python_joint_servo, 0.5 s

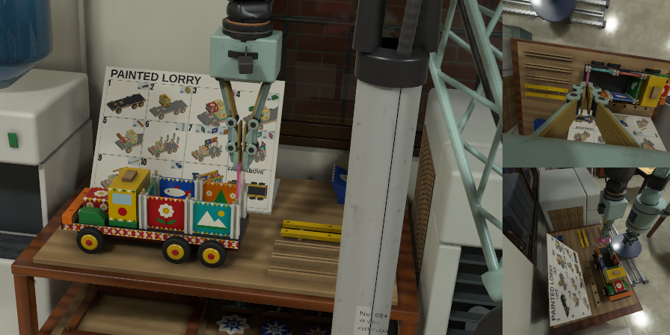R joints -34 32 99 0 49 34, 669 429 218, 0 0 -100, 0 100 0, 3. Torso joints 153. Camera -606 243 756, 91 12 -40, 15 -99 4
arm.servo_j([-0.590, 0.559, 1.721, 0.004, 0.861, 0.591])
arm.gripper.move(0.003)
torso.move(0.153)

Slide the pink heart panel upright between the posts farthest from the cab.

arm.servo_j([-0.591, 0.599, 1.758, 0.003, 0.780, 0.592])
arm.gripper.move(0.000)
